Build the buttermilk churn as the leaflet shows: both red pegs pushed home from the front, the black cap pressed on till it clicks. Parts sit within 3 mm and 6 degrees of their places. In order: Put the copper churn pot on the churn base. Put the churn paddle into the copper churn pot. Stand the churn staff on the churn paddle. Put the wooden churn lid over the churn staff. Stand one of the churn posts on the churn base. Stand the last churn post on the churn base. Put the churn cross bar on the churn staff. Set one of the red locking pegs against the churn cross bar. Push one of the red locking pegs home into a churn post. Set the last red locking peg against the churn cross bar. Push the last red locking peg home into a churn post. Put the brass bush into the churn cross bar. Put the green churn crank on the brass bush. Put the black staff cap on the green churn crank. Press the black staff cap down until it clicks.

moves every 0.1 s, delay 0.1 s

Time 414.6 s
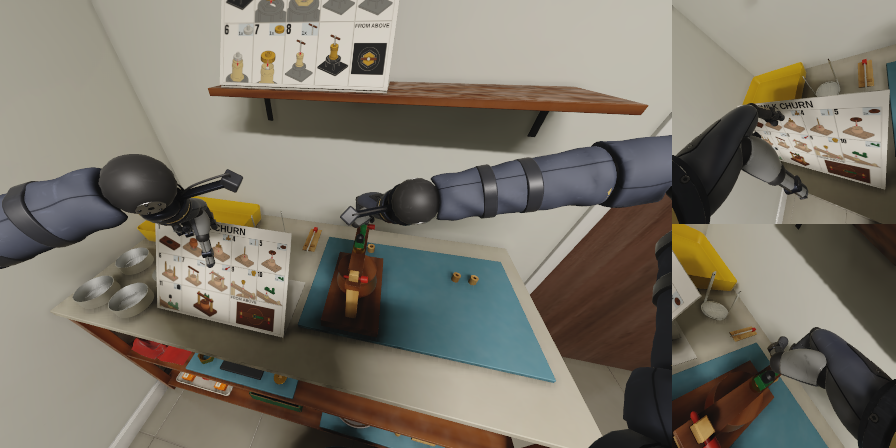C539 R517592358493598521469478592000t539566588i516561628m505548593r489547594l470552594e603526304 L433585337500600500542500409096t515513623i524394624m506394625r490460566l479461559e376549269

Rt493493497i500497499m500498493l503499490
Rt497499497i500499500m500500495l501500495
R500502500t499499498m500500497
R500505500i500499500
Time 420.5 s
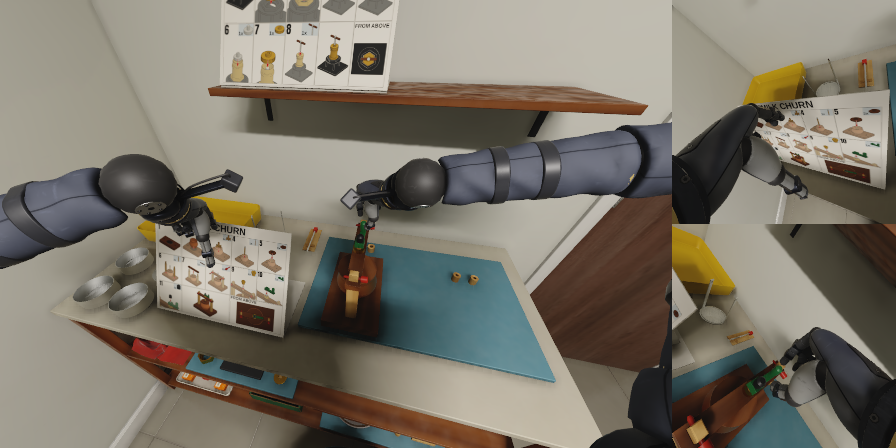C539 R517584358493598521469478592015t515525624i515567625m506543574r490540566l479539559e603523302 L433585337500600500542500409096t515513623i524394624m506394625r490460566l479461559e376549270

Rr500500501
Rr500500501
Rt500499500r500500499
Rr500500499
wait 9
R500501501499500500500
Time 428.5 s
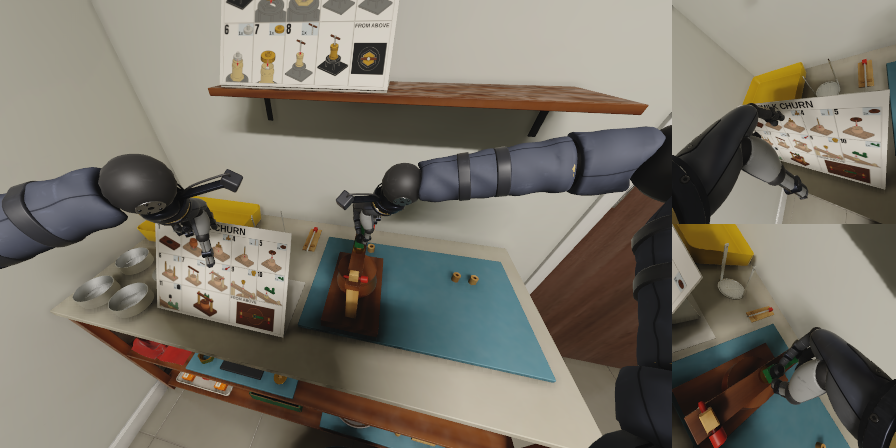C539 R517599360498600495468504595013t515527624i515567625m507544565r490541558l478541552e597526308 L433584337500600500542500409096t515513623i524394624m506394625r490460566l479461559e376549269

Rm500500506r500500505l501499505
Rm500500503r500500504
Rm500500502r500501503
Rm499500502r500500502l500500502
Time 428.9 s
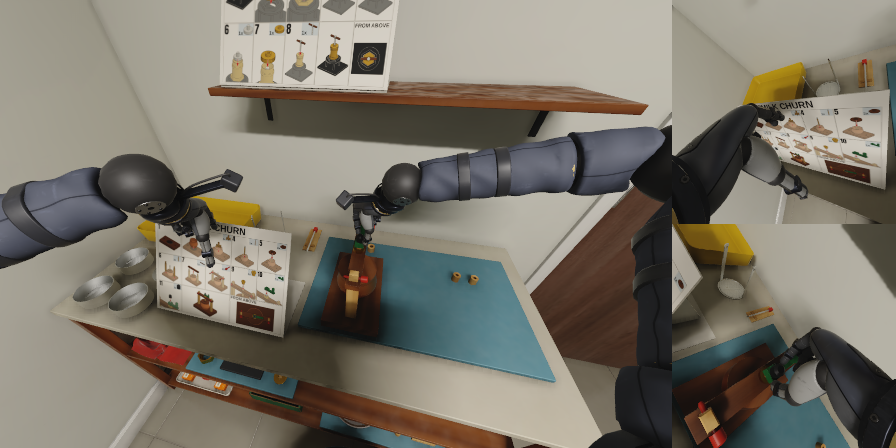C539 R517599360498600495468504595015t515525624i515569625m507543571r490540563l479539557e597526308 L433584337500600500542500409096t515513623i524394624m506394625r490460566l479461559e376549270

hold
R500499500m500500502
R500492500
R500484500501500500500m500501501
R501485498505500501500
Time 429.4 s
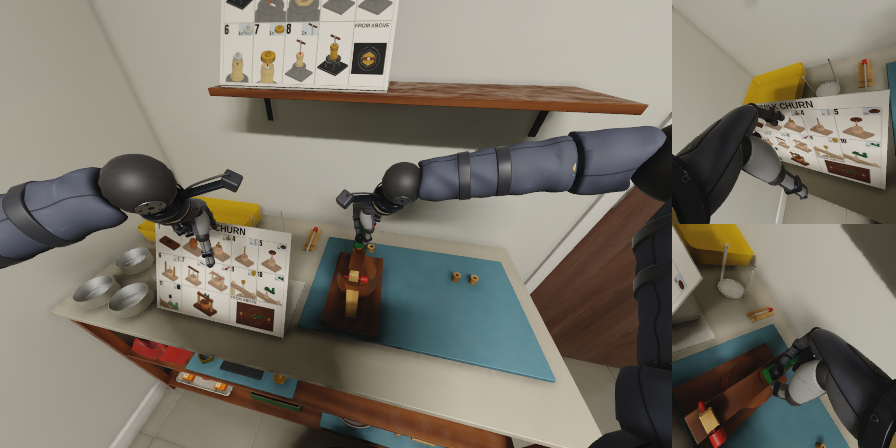C539 R517598360498600495468504595016t515525624i516569626m506543574r490540566l479539560e597525308 L433584337500600500542500409096t515513623i524394624m506394625r490460566l479461559e376549269

R501490496509500502500
R501494496512500502500
R501496496514500502500e507500495
R500498496512500502500
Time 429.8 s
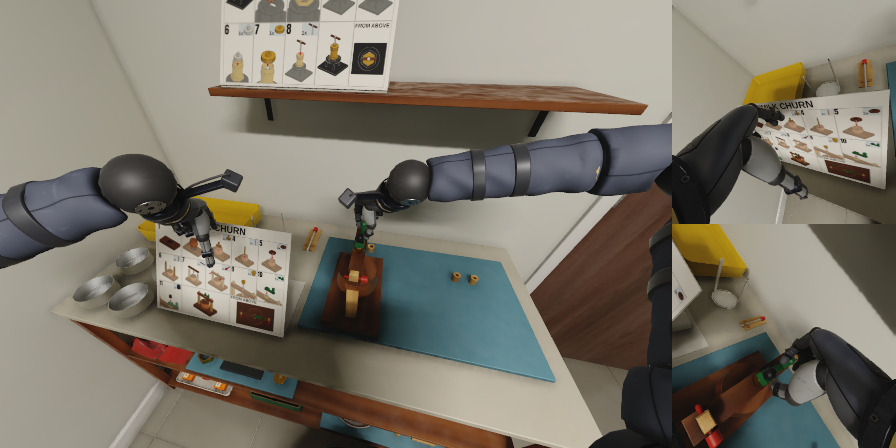C539 R517593359496600508468491594016t515525624i516569626m506544574r490540566l479539560e600525305 L433584337500600500542500409096t515513623i524394624m506394625r490460566l479461559e376549270

R500498497508500502500
R500499499504500501500
hold
hold
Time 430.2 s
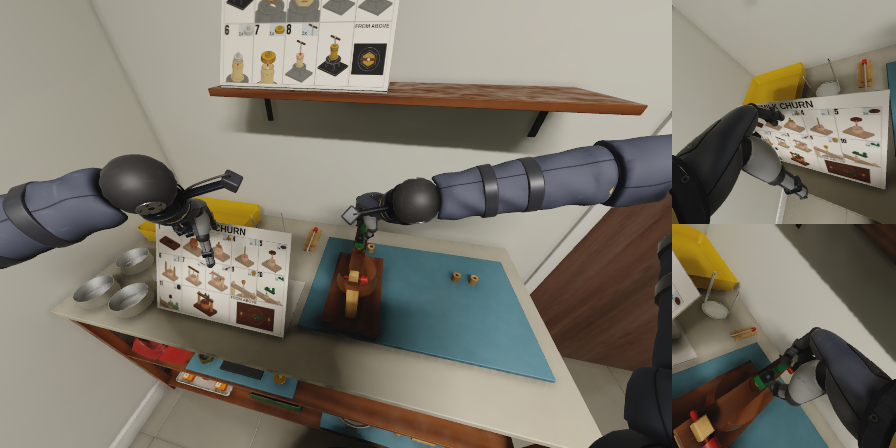C539 R517592359493598521469478592016t515525624i516569626m506544574r490540566l479539560e603526304 L433585337500600500542500409096t515513623i524394624m506394625r490460566l479461559e376549270

hold
Rt503501500i499503500
Rt526513498i500520500m499501513r500500502
Rt546532487i501544493m498523542r499506531l500500513
Rt547550470i505561479m497573547r495545554l494518538
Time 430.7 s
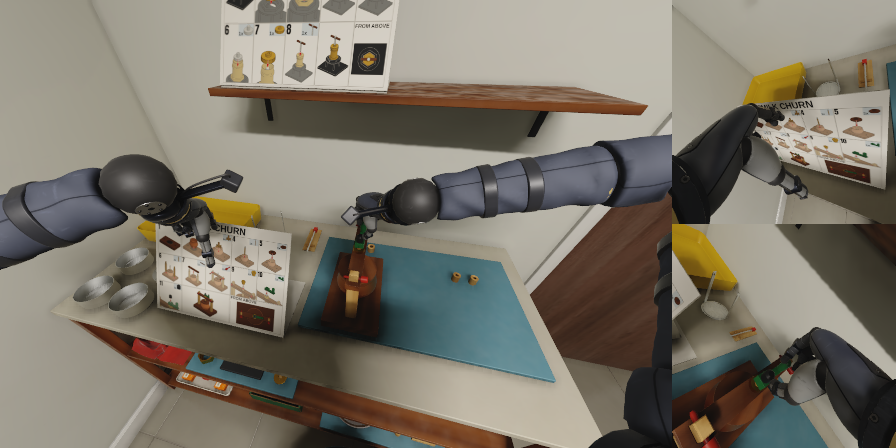C539 R517592359493598521469478592016t523528624i515575626m506543578r490540566l479539560e603526304 L433585337500600500542500409096t515513623i524394624m506394625r490460566l479461559e376549270

Rt523559458i510551474m499602514r494591537l484558539
Rt494550461i509525483m500580487r495593502l479577514
Rt486528479i506508492r495558478l487563487
Rt493508494i502501499m501512490r499513491l496524487
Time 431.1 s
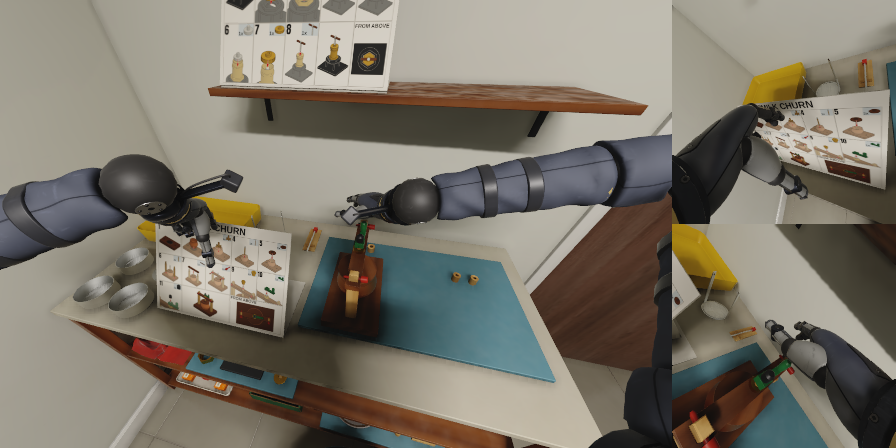C539 R517592359493598521469478592034t572584588i522637604m503630620r486607621l468575605e603526304 L433585337500600500542500409096t515513623i524394624m506394625r490460566l479461559e376549269

Rt501493506i495483514m500488509r499497502l501504496
Rt496479512i491449527m499439519r501461517l502485509
Rt484467512i492422522m501402492r505417500l510444510
Rt470459502i497432509m502416456r506414464l516426482
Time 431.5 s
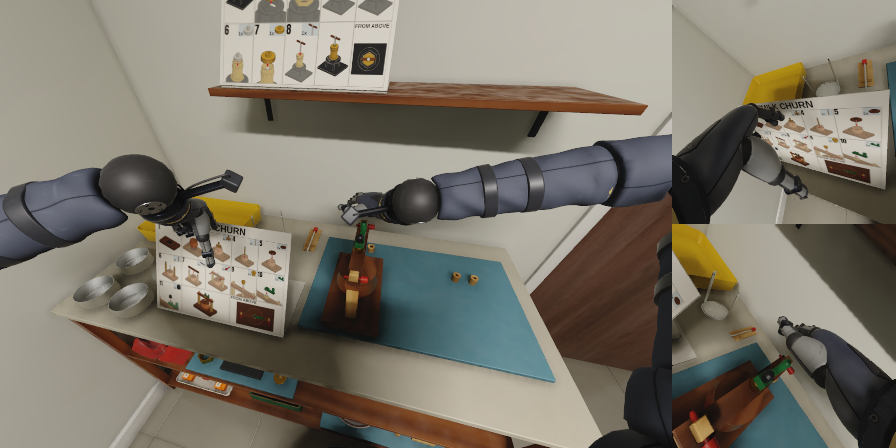C539 R517592359493598521469478592015t559593583i520620617m504627620r483627612l460613593e603526304 L433585337500600500542500409096t515513623i524394624m506394625r490460566l479461559e376549270

Rt469463493i499462498r505447449l514443460
Rt480476493i500490498m499490474r502485463l510479462
Rt490488497i500496499m501499493
Rt496496498i500496499m501499496r500499495l501500495
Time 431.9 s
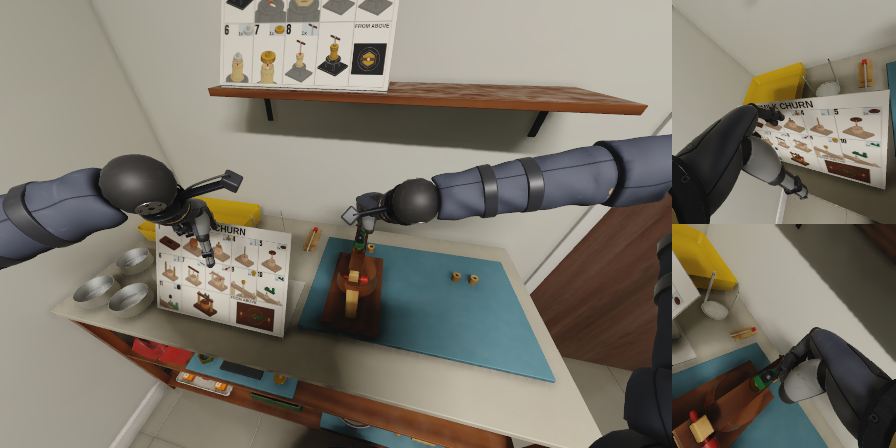C539 R517592359493598521469478592000t525549583i517553626m505544578r490541571l477539565e603526304 L433585337500600500542500409096t515513623i524394624m506394625r490460566l479461559e376549270

R500501500t498498498i500497499m501499497
R500503500
R499505500
R499506500
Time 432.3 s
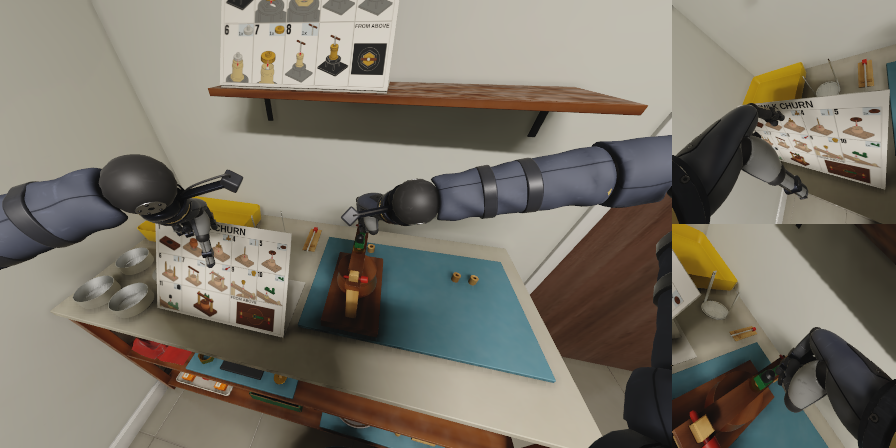C539 R517593359493598521469478592000t521544580i517548625m506544574r490540567l478539560e603526304 L433585337500600500542500409096t515513623i524394624m506394625r490460566l479461559e376549270

R500507500
R500508500
R500507500
R500508499
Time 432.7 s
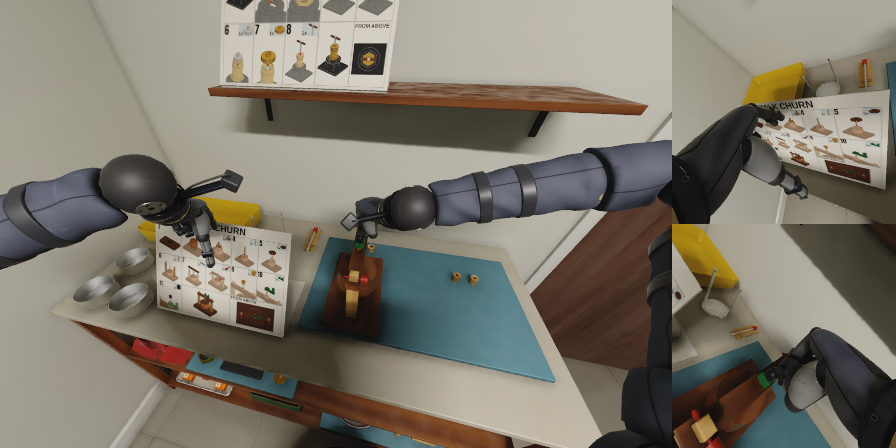C539 R517596359493598521469478592000t521544580i517548625m506544574r490540566l478539560e602528305 L433585337500600500542500409096t515513623i524394624m506394625r490460566l479461559e376549270

R501511499
R502514499
R502516499
Ri500498499
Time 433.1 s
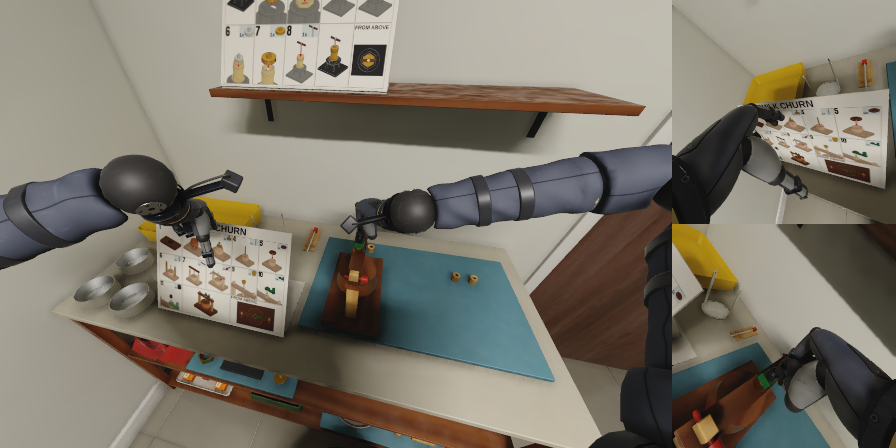C539 R517596359493597522469476592000t521544580i517548624m506544574r490540566l478539560e603529307 L433585337500600500542500409096t515513623i524394624m506394625r490460566l479461559e376549270

hold
Ri500499500
Ri500501500
Ri500500501
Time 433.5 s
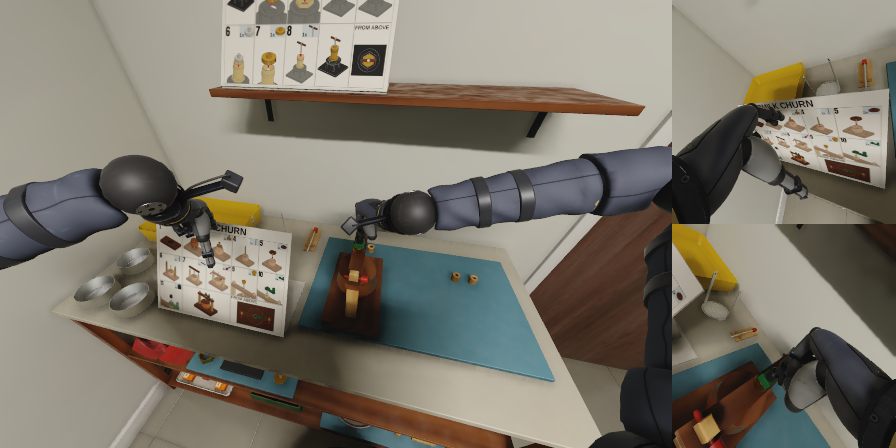C539 R516596359492597523469476592000t521544580i517548625m506544574r490540566l478539560e603529307 L433585337500600500542500409096t515513623i524394624m506394625r490460566l479461559e376549270

Ri500499500
R502513501i500499500
R502507501i501497499e496498501
R502502501i501497499e498495499
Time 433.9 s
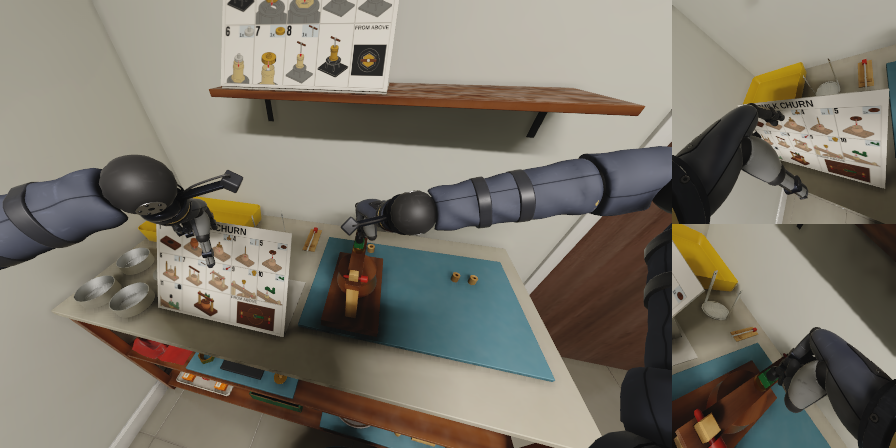C539 R516596359492597523469476592000t521544580i517549625m506544574r490540566l478539560e603529307 L433584337500600500542500409096t515513623i524394624m506394625r490460566l479461559e376549270

R501497501e499494498
R500492500
R500488499
R500489499i499501500
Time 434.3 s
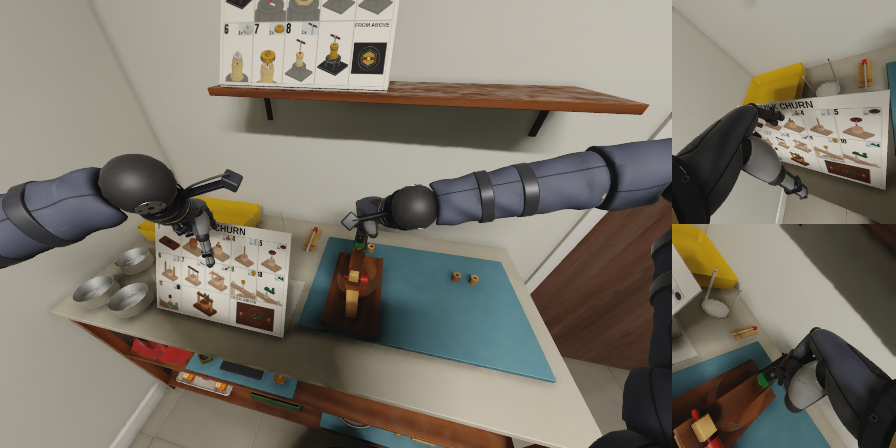C539 R517594358493598521469478592000t521544580i518546624m506544574r490540566l478539560e602526304 L433584337500600500542500409096t515513623i524394624m506394625r490460566l479461559e376549269

R500494500
hold
hold
hold
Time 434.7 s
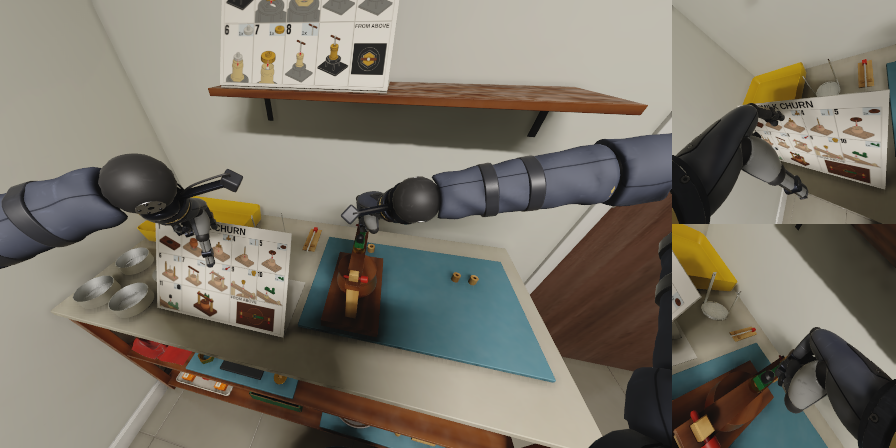C539 R517591358493598521469478592000t521544580i518545623m506544574r490540566l478539560e603525304 L433584337500600500542500409096t515513623i524394624m506394625r490460566l479461559e376549270

R500492499
R500484499
R500482500
R500485500
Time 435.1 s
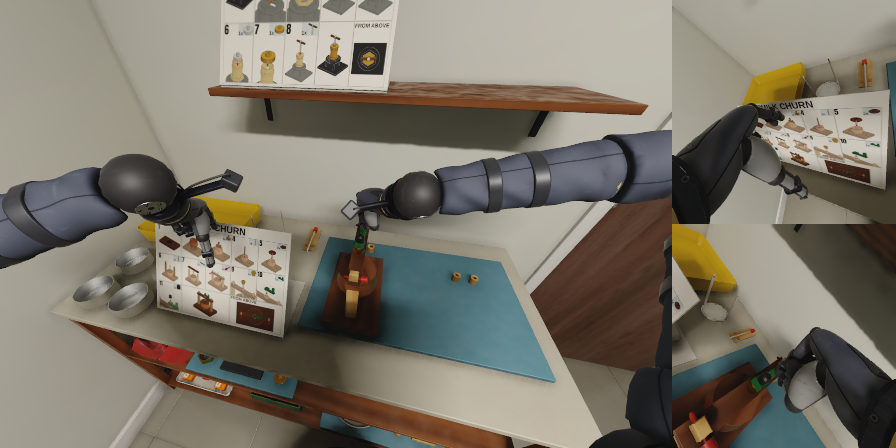C539 R517588358493598521469478592000t521544580i518545623m506544574r490540566l478539560e603524303 L433584337500600500542500409096t515513623i524394624m506394625r490460566l479461559e376549269

R500491500
hold
hold
hold
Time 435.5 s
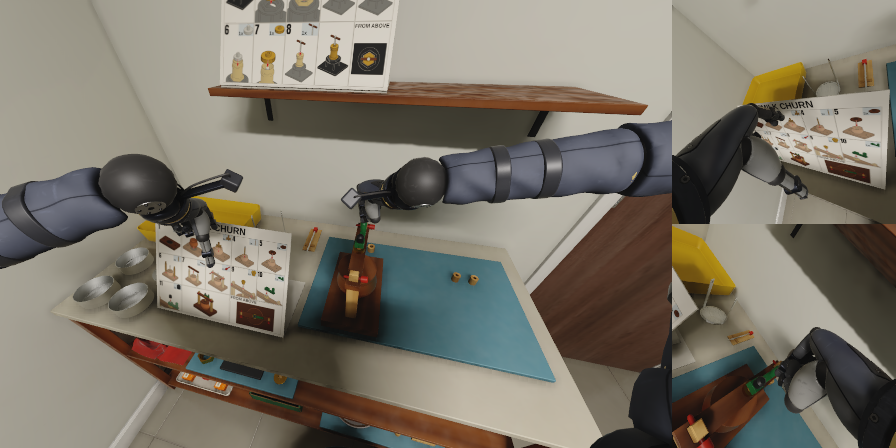C539 R517584358493598521469478592000t521544580i518545623m506544574r490540566l478539560e603522302 L433585337500600500542500409096t515513623i524394624m506394625r490460566l479461559e376549269

Rt499501502i499505502
Rt499499517i498519505
Rt497482538i497538505
Rt495454540i498547500
Rt496450525i500541496l501500500
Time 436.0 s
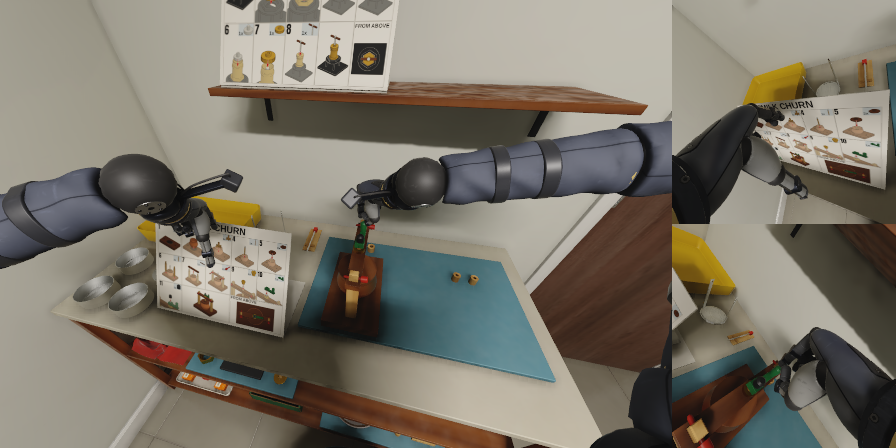C539 R517584358493598521469478592007t519536609i515573629m506544574r490540566l478539560e603522302 L433585337500600500542500409096t515513623i524394624m506394625r490460566l479461559e376549270

Rt497462505
hold
Rt500493498
Rt500497499
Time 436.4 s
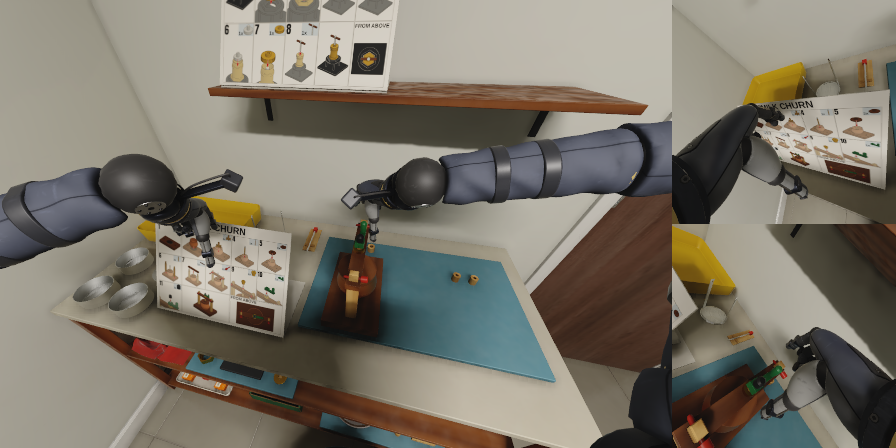C539 R517584358493598521469478592069t515490623i515603625m506544574r490540566l479539560e603522302 L433585337500600500542500409096t515513623i524394624m506394625r490460566l479461559e376549270

Rt500509501i500495501
Rt500517502i500488501
Rt500516501i500489500
Rt500513500i500493499
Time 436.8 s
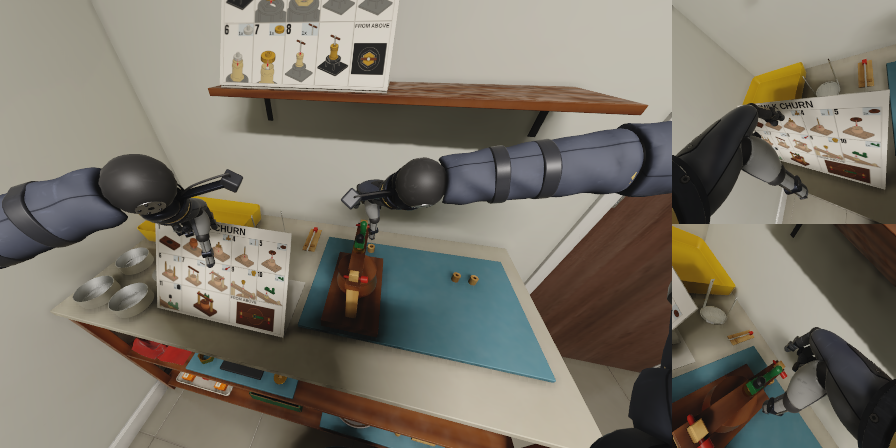C539 R517584358493598521469478592053t515500625i515593627m506544574r490540566l479539560e603522302 L433585337500600500542500409096t515513623i524394624m506394625r490460566l479461559e376549270

Rt500511500i500492499
Rt500513500i500489500
Rt500512500i500488500
Rt500510500i500488500
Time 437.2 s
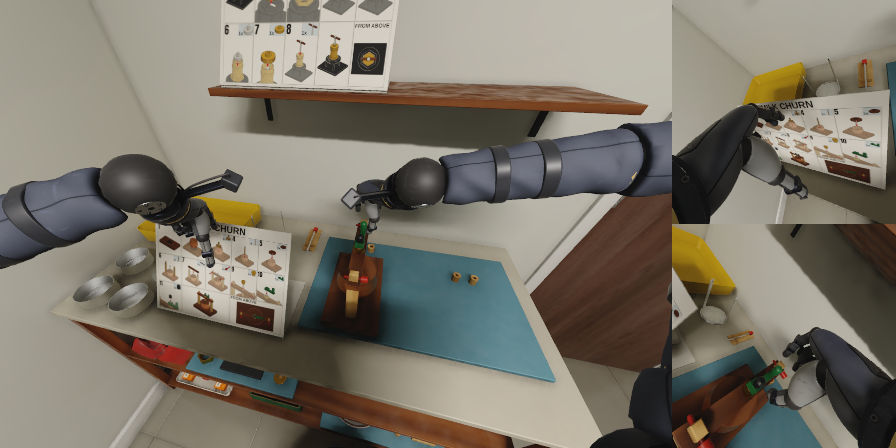C539 R517584358493598521469478592032t515516625i516582625m506544574r490540566l479539560e603522302 L433585337500600500542500409096t515513623i524394624m506394625r490460566l479461559e376549270

Rt500504500
Rt500507498i500490498m500500499r500500498l500500499
Rt500501500i500497500m499500500r500500499
Rt500506499i500493499m500500499
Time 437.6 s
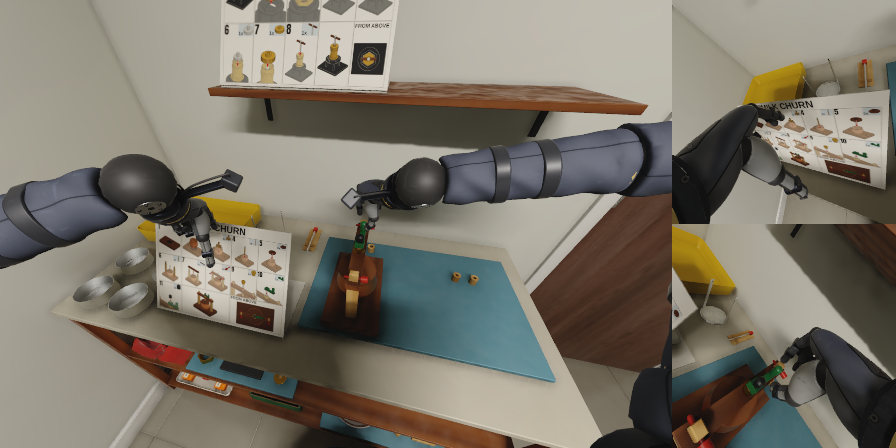C539 R517584358493598521469478592017t515525624i516569625m506544574r490540566l478539560e603522302 L433585337500600500542500409096t515513623i524394624m506394625r490460566l479461559e376549270

Rt501518495i502482495m500500498r500501498l501501498
Rt500505499i500495499m501500500r500501500l501500500
Rt501512497i501490497m500500499r500501498l500501499
Rt499489503i498511503m500500502r500500502l500500501
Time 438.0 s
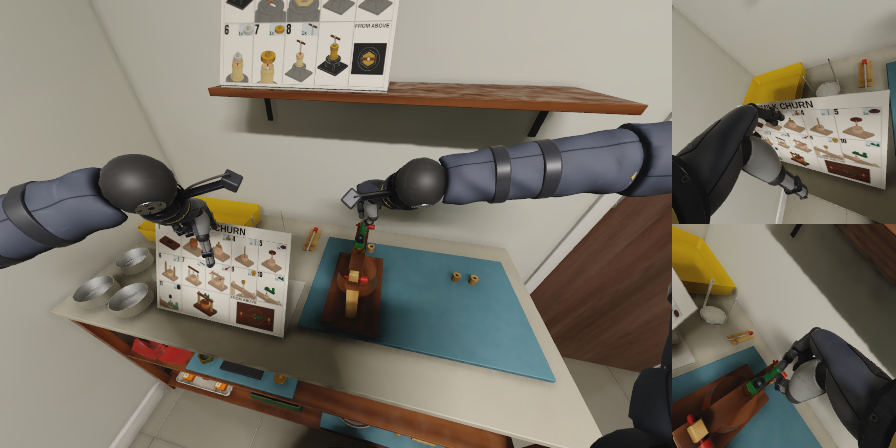C539 R517584358493598521469478592001t516535622i516559623m507543573r490541565l479539559e603522302 L433585337500600500542500409096t515513623i524394624m506394625r490460566l479461559e376549270

Rl500500501
hold
hold
hold
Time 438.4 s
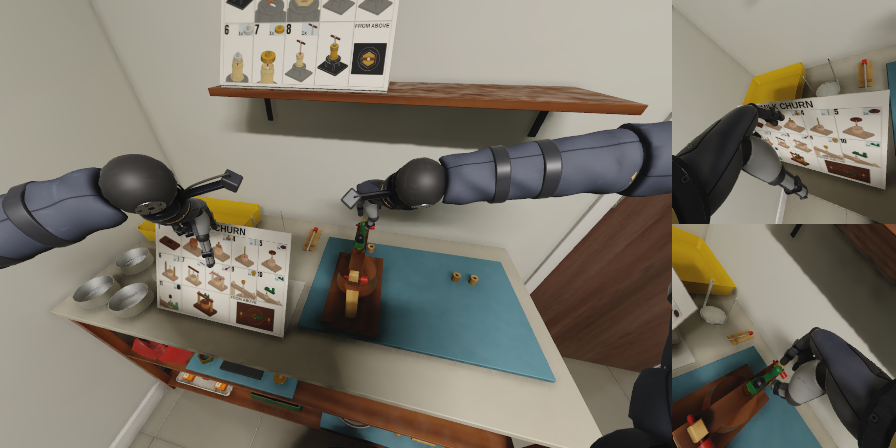C539 R517584358493598521469478592015t515525624i515568625m506544574r490540566l479539559e603522302 L433585337500600500542500409096t515513623i524394624m506394625r490460566l479461559e376549270

hold
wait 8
R500501501499500500500e497496500
R500502501497500499500
R499502501496500499500
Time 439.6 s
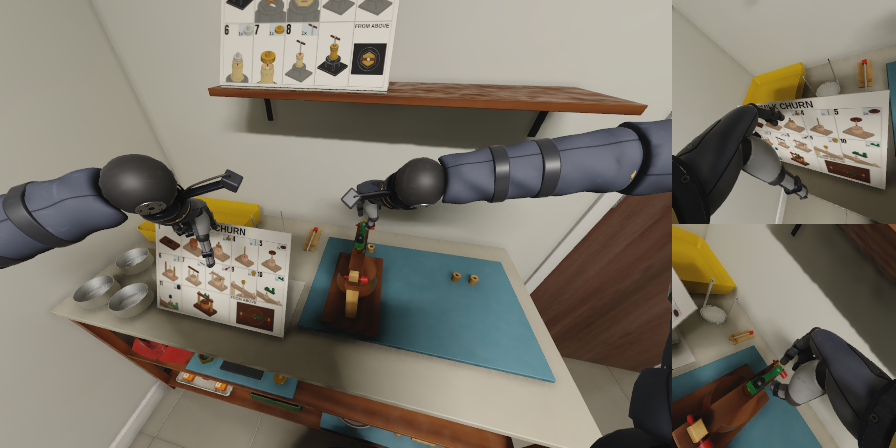C539 R517584359494598520469479593016t515525624i515568625m506544574r490540566l479539559e603522302 L433585337500600500542500409096t515513623i524394624m506394625r490460566l479461559e376549270

R499503501497500499500
R499503501497500499500
R500502501496500499500
R500502501496500499500
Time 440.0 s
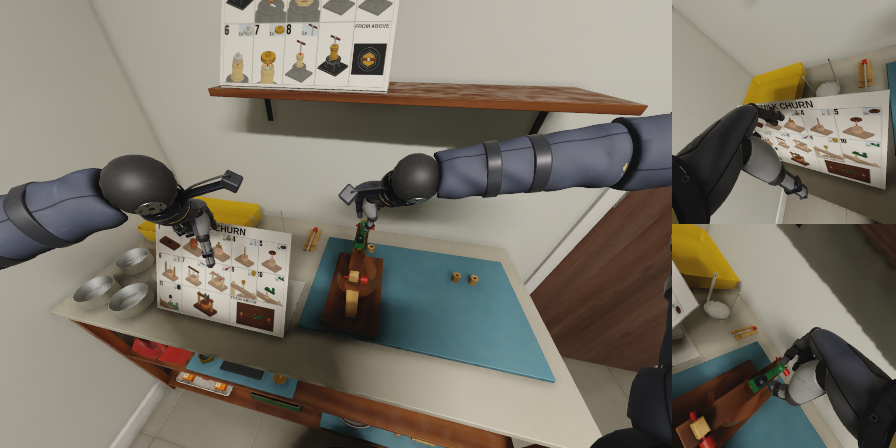C539 R517586359495599514468485594016t515525624i515568625m506544574r490540566l479539559e601521302 L433585337500600500542500409096t515513623i524394624m506394625r490460566l479461559e376549269

R499503501497500499500
R499503501497500498500
R499502501496500498500
R499502501496500499500
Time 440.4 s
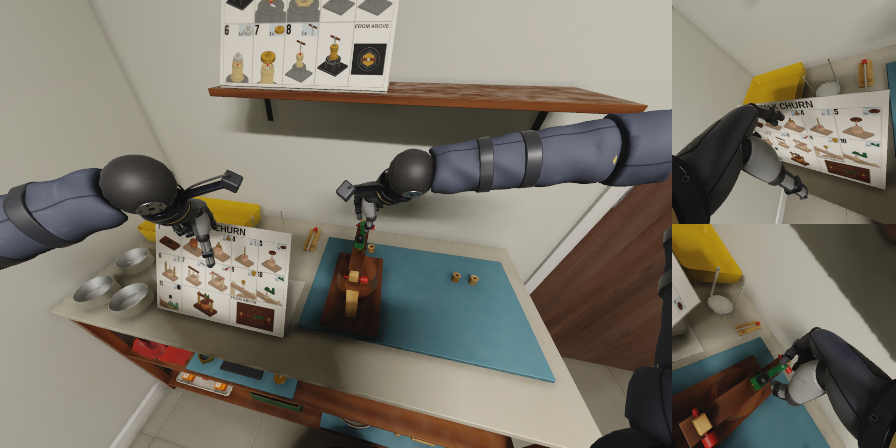C539 R516587359498600509468491594016t515525624i515568625m506544574r490540566l479539559e600521304 L433585337500600500542500409096t515513623i524394624m506394625r490460566l479461559e376549269

R500502501497500499500
R500503501497500499500
R499503501496500499500
R499503501496500499500
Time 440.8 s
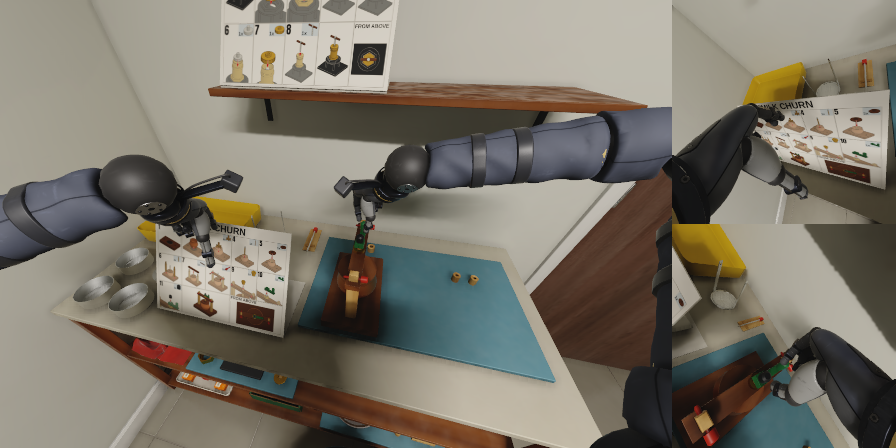C539 R516588359499600503468497595016t515525624i515568625m506544574r490540566l479539559e598520305 L433585337500600500542500409096t515513623i524394624m506394625r490460566l479461559e376549270

R500504501
R500509501499500499500
R500513500
R500514500
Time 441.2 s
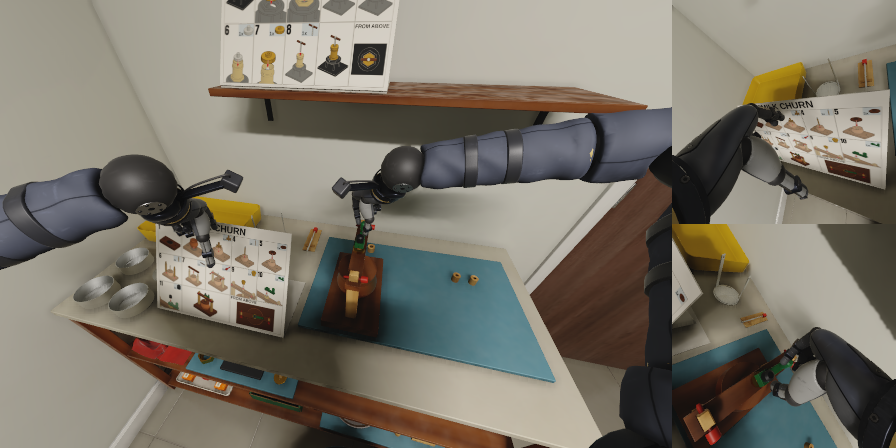C539 R516591360501600500468500595016t515525624i515568625m506544574r490540566l479539559e597521306 L433585337500600500542500409096t515513623i524394624m506394625r490460566l479461559e376549270

R500515500e498503503
R500515500
R500513499
R500507499
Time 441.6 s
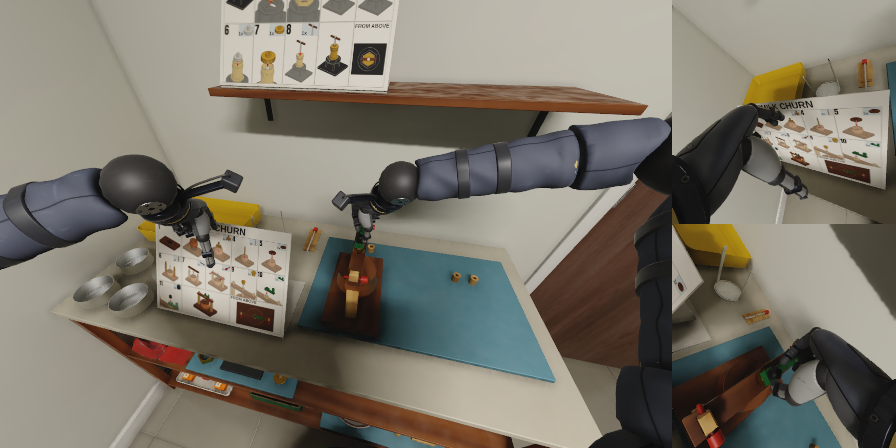C539 R516598360501600500468500595016t515525624i515568625m506544574r490540566l479539559e596523308 L433585337500600500542500409096t515513623i524394624m506394625r490460566l479461559e376549270

hold
hold
Rt500505500i500496500
hold
Rt500505500i500496500
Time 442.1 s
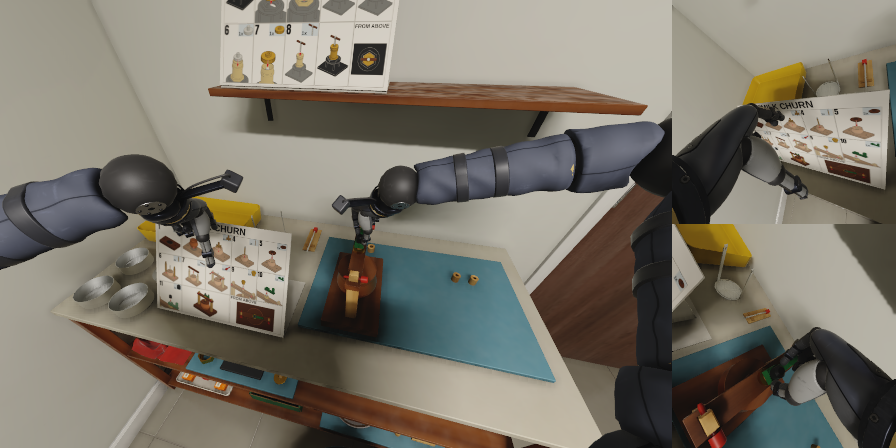C539 R516599360501600500468500595013t515527624i515566625m506543574r490540566l479539559e595524308 L433585337500600500542500409096t515513623i524394624m506394625r490460566l479461559e376549270

Rt500504500i500496500
Rt500504500i500496500
Rt500501500i500496500
Rt501504499i501496499r500500499
Rt501511497i502490497m500500497r500500497l500500498
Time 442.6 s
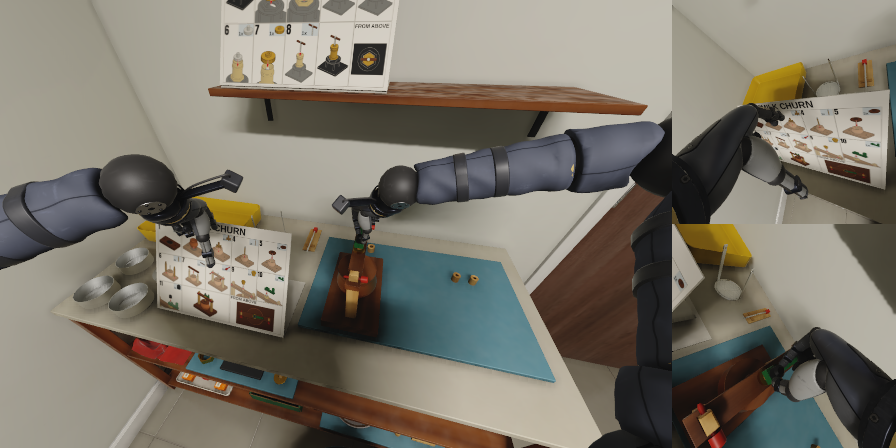C539 R516599360501600500468500595007t515531625i515563626m506543574r490540566l479539559e595524308 L433585337500600500542500409096t515513623i524394624m506394625r490460566l479461559e376549270

Rt502517494i503485494l501500497
Rm500500497r500500497
R500500500t501517494i502484494m500500497r500500497l501501497
Rt501516495m500500497r500500497
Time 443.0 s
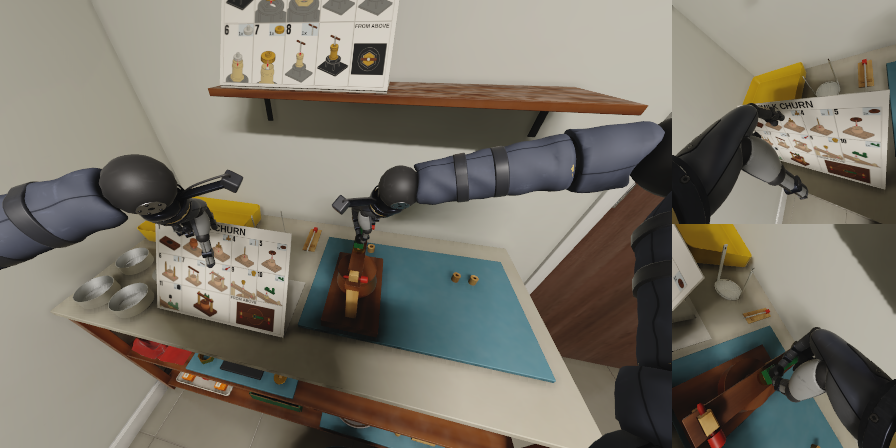C539 R516599360501600500468500595005t515533624i516561625m506544571r490540563l479539557e595524308 L433585337500600500542500409096t515513623i524394624m506394625r490460566l479461559e376549269

Ri502484495m500500497r500500497l500500498
Rt501514496i502487496m500500497r500501497l500500498
R500499500t500509498i501492498m500500497l500500498
Rt500507498i501493498m500500497r500501498l500501498
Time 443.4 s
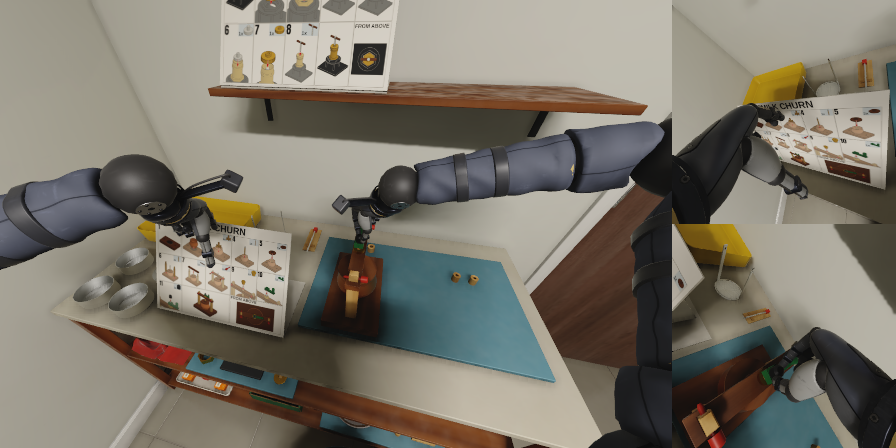C539 R516599360501600500468500595005t515533624i515561625m507544568r490541559l479540554e595524308 L433585337500600500542500409096t515513623i524394624m506394625r490460566l479461559e376549270

Rm500500497r500501498
Rm500501498l500501499
Rt501508498r499501499
hold
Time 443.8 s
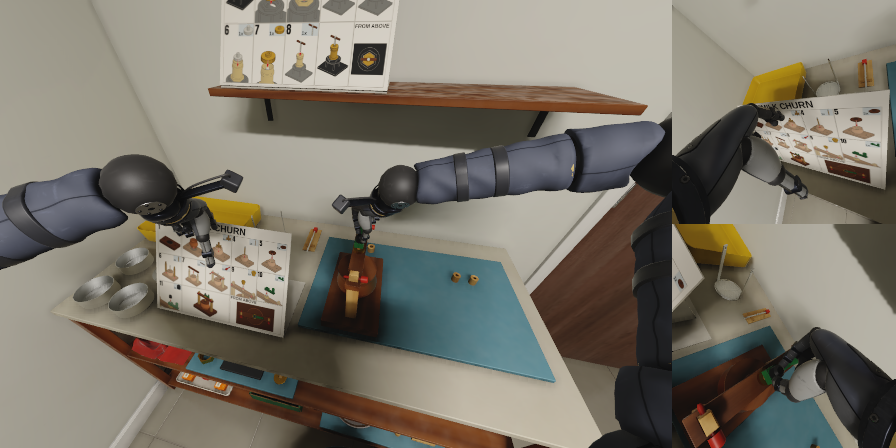C539 R516598360501600500468500595006t515532624i515562625m507544564r490542557l478541552e595524308 L433585337500600500542500409096t515513623i524394624m506394625r490460566l479461559e376549270

R501500500500500501500
R501501499
R501501499500500501500
R501501499501500501500
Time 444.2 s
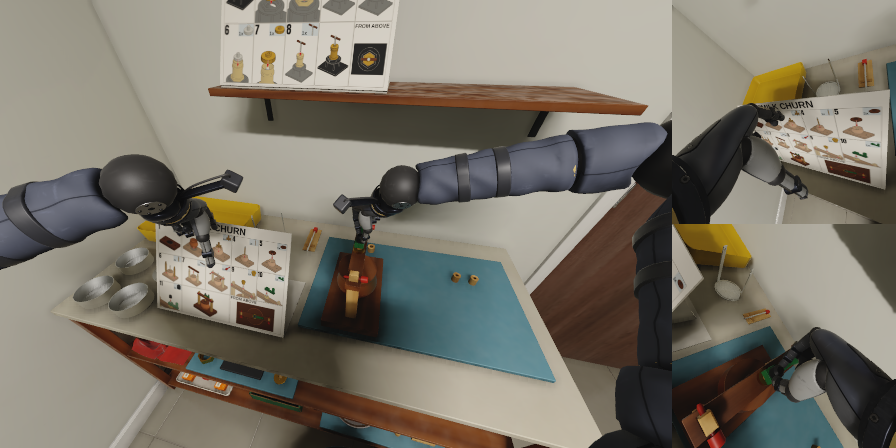C539 R516599360500600500468500595006t515532624i515562625m507545564r489542557l478541552e596524308 L433585337500600500542500409096t515513623i524394624m506394625r490460566l479461559e376549270

R501501499501500502500
hold
hold
hold
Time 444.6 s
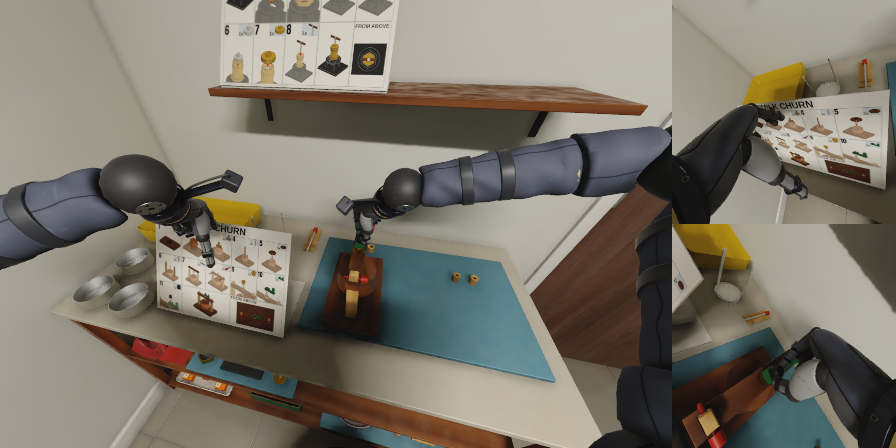C539 R517599359498600501468498595006t515532624i515562625m507545564r489542557l478541552e598525307 L433585337500600500542500409096t515513623i524394624m506394625r490460566l479461559e376549270

hold
Rt500507498i501493498
Rt500503499i500497499
Rt500499500i500501500
Rt500498500i500502500
Rt500497500i500503500
Rt500496500i500504500
Rt500496500i500504500m500500502r500500502l500500502
Rt500497500i500503500m500501504l500500503
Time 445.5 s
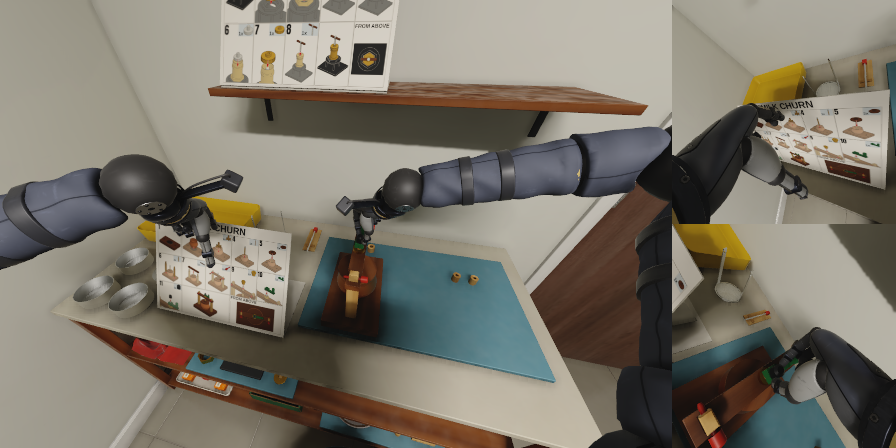C539 R517599359498600501468498595012t515528624i515565625m507545564r489542557l478541552e598525307 L433585337500600500542500409096t515513623i524394624m506394625r490460566l479461559e376549269

Rt500498500m500498507r500498506l500499503
Rm500499507r500500504l501498505
R500500500m500498504r500501504
Rm499500502r500500502l501499503
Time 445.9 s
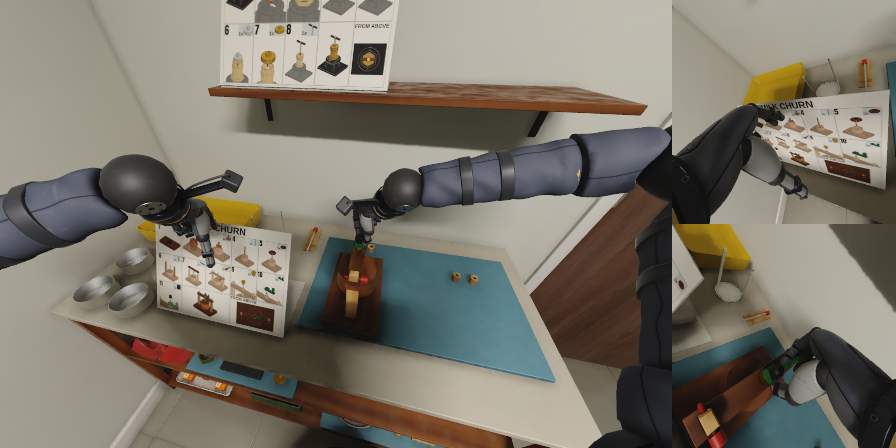C539 R517599359498600501468498595015t515525624i515568625m507544569r490541561l478541555e597525307 L433585337500600500542500409096t515513623i524394624m506394625r490460566l479461559e376549270

Rm499500502r500500502
R500495500l500500501
R500487500r500499501
R500485499503500500500
